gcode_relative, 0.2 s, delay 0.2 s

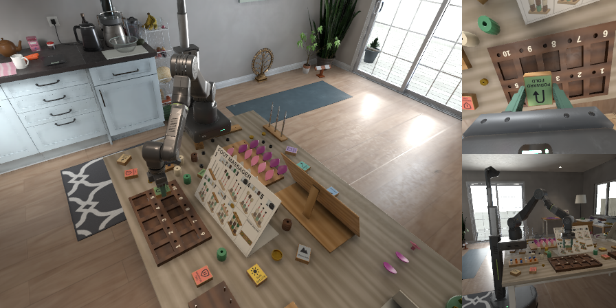R 485 -447 153, -1 1 -100, 100 -10 -1, 53. Base. Camera 1301 -629 1042, -63 42 -65, 53 84 3

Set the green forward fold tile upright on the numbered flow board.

G91 G1 X15.3 Y-29.3 Z-31.9 A0.0 B0.1 C1.0 S42.0
